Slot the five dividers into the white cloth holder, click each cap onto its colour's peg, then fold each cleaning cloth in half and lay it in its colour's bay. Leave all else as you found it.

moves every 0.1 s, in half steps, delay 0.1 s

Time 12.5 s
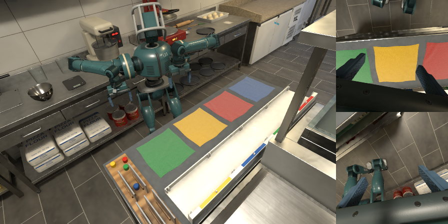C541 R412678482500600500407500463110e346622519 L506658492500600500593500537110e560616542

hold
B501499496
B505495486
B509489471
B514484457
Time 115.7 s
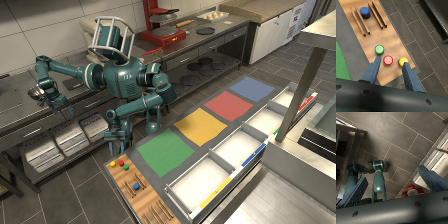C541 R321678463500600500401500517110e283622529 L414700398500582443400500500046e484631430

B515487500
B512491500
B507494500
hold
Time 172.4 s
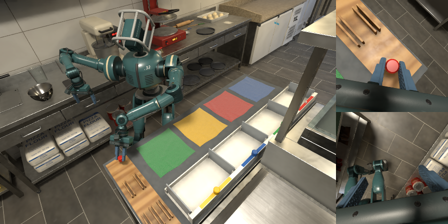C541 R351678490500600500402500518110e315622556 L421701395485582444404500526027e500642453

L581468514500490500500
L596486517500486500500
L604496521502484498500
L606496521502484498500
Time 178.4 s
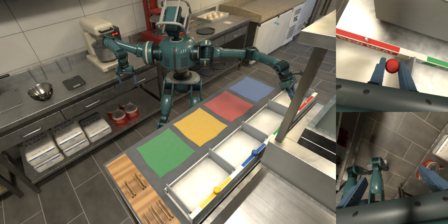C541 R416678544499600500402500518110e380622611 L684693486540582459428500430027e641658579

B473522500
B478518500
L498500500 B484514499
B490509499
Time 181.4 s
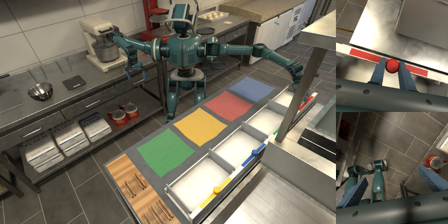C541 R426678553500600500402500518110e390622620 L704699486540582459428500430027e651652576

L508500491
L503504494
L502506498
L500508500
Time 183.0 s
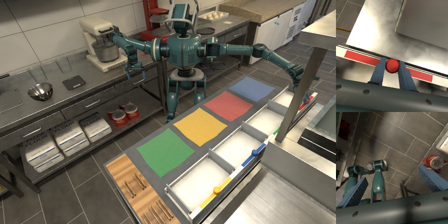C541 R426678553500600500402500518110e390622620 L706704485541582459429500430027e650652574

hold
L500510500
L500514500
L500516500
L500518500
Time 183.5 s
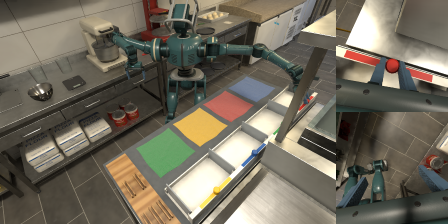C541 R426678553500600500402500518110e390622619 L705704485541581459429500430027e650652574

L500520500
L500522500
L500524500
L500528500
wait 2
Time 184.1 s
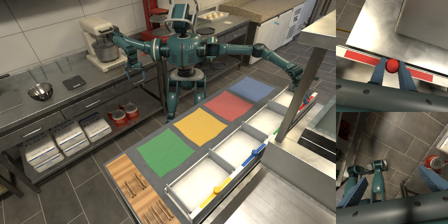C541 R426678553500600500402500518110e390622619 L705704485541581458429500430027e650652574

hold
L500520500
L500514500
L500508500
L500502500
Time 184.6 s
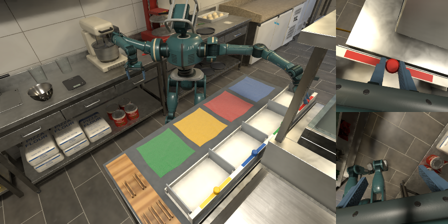C541 R426678553500600500402500518110e390622620 L705704485541581459429500430027e650652574

L500498500
L500496500
L500494500
hold
hold
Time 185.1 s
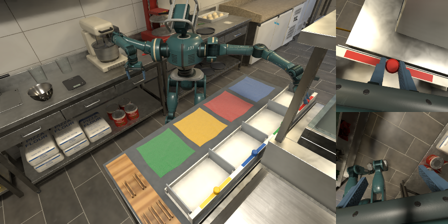C541 R426678553500600500402500518110e390622620 L705704485540582459429500430027e650652574

L500496500500500500519
L500498500
hold
hold
hold
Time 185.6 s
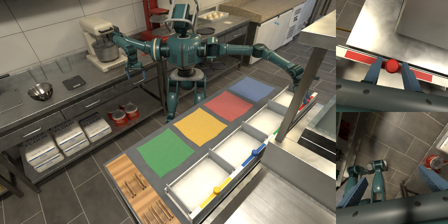C541 R426678553500600500402500518110e390622620 L706704485540582459429500430046e650652574

hold
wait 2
L492482509
L481460517
L467442525
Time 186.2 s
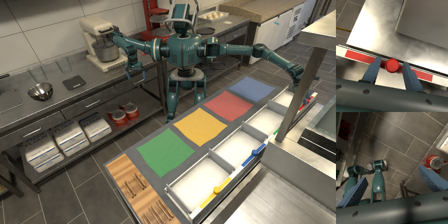C541 R426678553500600500402500518110e390622620 L704702486540582459429500430046e651653577

L455440526502498502500
L435458523503494505500e503516529
L416478517505490507494e501518518
L405494511506490509500
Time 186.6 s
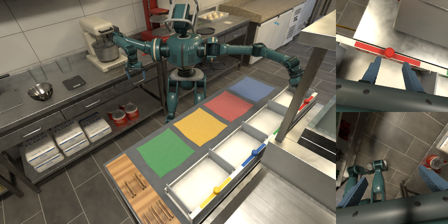C541 R426678553500600500402500518110e390622620 L693691491540583461430499428046e652656584

L399498508506490511500
L399500510506490511500
L399500510506490511500
L399500508506490511500
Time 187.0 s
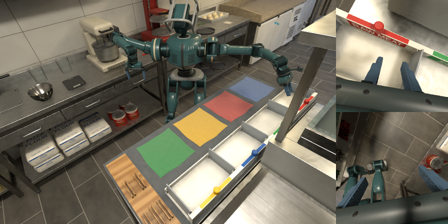C541 R426678553500600500402500518110e390622619 L673690492537587467436498423040e652656584

L397500508506490511500
L397500510506490509500
L397498510506490509500
L397498508506490511500
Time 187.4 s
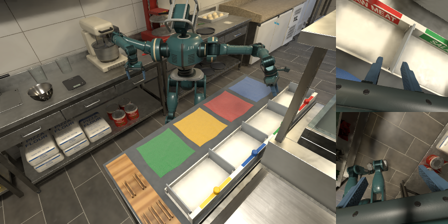C541 R426678553500600500402500518110e390622619 L652690494533590472442496419040e651653580

L397498508508490512500
L399498510506490511500
L397498510506490511500
L399498510506490511500
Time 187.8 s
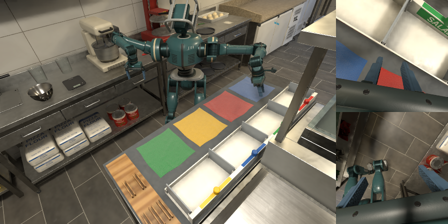C541 R426678553500600500402500518110e390622619 L630689496528594478449495414040e650649571

L399498508506490509500
L399498508506490509500e477468447
L399498508506490511500e475466447
L401496509506490511500e473466448
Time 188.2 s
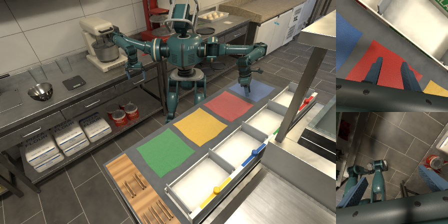C541 R426678553500600500402500518110e390622619 L609689497523596484455496411040e645643560

L401498511506490511500
L399496508504490509500
L397496508504490509500
L397498508506490511500
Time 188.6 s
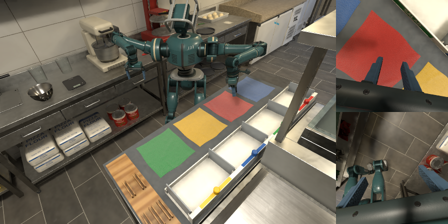C541 R426678553500600500402500518110e390622619 L588688499517598489462496407040e637637548

L399498508506490511500e450470448
L399496508506490511500e446472450
L399494510506490511500
L399496510506490511500
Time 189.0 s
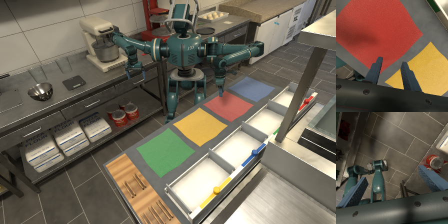C541 R426678553500600500402500518110e390622620 L567687500511599494470498405040e626632537

L401498509504490509500
L399498508504490509500
L401496509504490511500
L417496508504492511500
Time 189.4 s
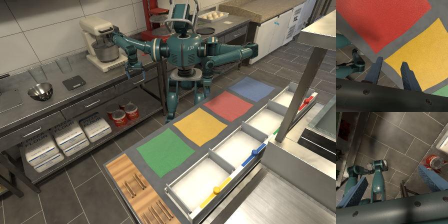C541 R426678553500600500402500518110e390622620 L546686502505600498477499403040e612630527

L438496505503494507500e458488482
L467500502
L488500500
L500500500
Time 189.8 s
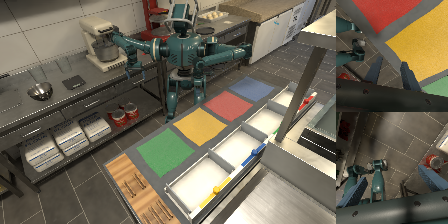C541 R426678553500600500402500518110e390622620 L535686503501600500481500402040e606628525

hold
hold
R500500500500502500500
R500500500500504500500
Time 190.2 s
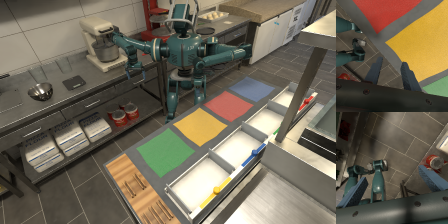C541 R426678553500600500402500519110e390622620 L535686503501600500481500402040e606628525

R498500500498508498500
R496502499498514498500
R494502501499520496500
R494502499499524496500
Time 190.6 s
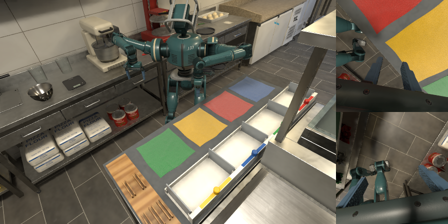C541 R426678553501600499404502528110e390624621 L535686503501600500481500402040e606628525

R494502499499528494500e496512511
R494504499499534492500
R494506499497538491500
R494506499500542490500e496520513
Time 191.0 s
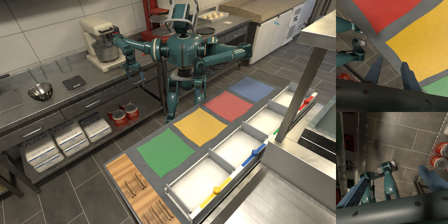C541 R424679553506600497414507550110e389628623 L535686503501600500481500402040e606628525

R494506497500544488500
R495506495500548488500
R497508495502552486500e492532511
R499510496503554484500e496526509
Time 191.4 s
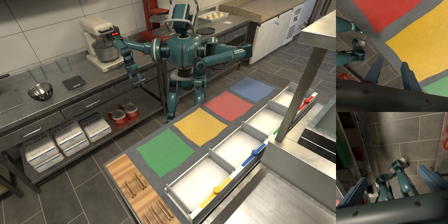C541 R423680552514599494437514576110e388633625 L535686503501600500481500402040e606628525

R501512492505556483500e495532507
R504512491507558481500e493538503
R506512489510560479500e494540499
R509512485510562479500e494540497
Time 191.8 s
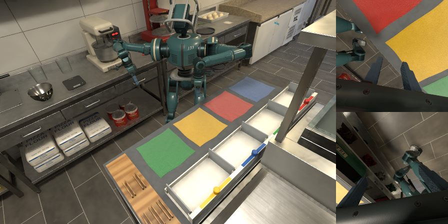C541 R423683550524597491476515596110e386641626 L535686503501600500481500402040e606629525

R513514484512562478500e493544493
R518514481516562477500
R522514480519560475500
R524514478523560476500e494544477
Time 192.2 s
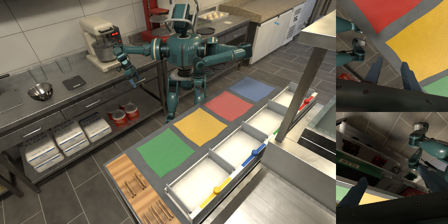C541 R427686547535593488522505597110e385649624 L535686503501600500481500402040e606628525

R529510475524560478500e495544471
R534510471526560478500e498538465
R537508472530558479500e498530463
R539508473532556479500e502530456
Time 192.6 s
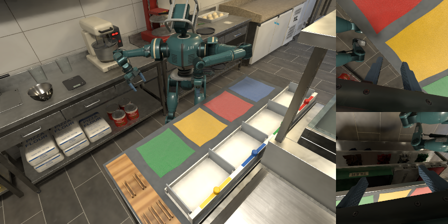C541 R434688541545589488559481578110e385657617 L535686503501600500481500402040e606628525

R544504471534554482500e503524452
R546504472536554482500e505518450
R548502472537552486500e506514446
R548502472539550489500e506508446
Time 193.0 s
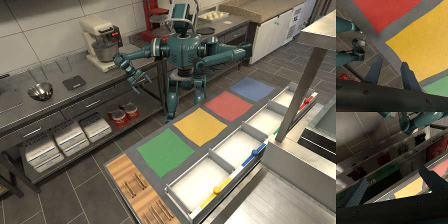C541 R443689535552585492579456542110e386662606 L535686503501600500481500402040e606628525

R548500472538550493500e508502443
R549498474539550497500e511498441
R549498478538548501500e513490439
R546498480538548503500e512484445
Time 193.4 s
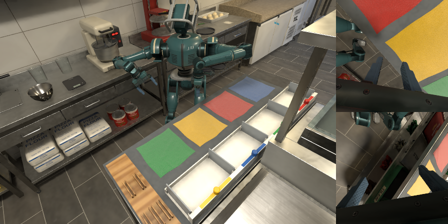C541 R453689530552585497585448499110e388662594 L535686503501600500481500402040e606628525

R542498481535548506500e513480448
R540496481535548508500e516474446
R538498482532548512500e517470448
R535498486532548514500e519464451
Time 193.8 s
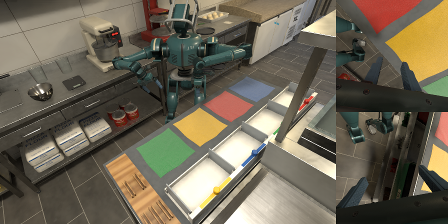C541 R462689526547588502580458458110e392656582 L535686503501600500481500402040e606628525

R529498487530548515500e521460453
R525498486525548519500e522460459 Le502502500
R521498487521546520500e523458461
R516498489519546520500e522454467
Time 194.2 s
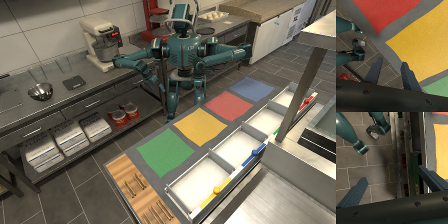C541 R468688523537593505564478426110e396648573 L535686503501600500481500402040e606629525

R510498488517546519500e524456470
R506498487515546521500e523454474
R504500489510546522500e522458478
R500498488509544520500e522458482
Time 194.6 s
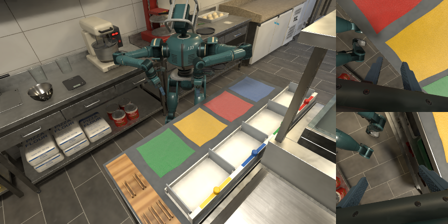C541 R470688521525597505538495408110e401639568 L535686503501600500481500402040e606629525

R498496489507540519500e521458485
R496494489503538519500e521462487
R494496491501536516500e518468491
R492496490501534514500e518468493
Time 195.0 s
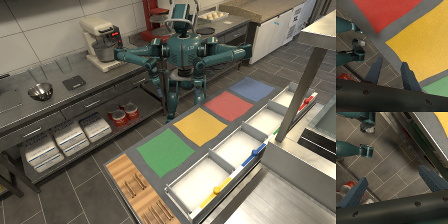C541 R469687518513599503511501401110e405631565 L535686503501600500481500402040e606629525

R492496490500530514500e518470493
R494494491500528514500e515472495
R493494493498524512500e513476496
R493496495499520508500e510480500
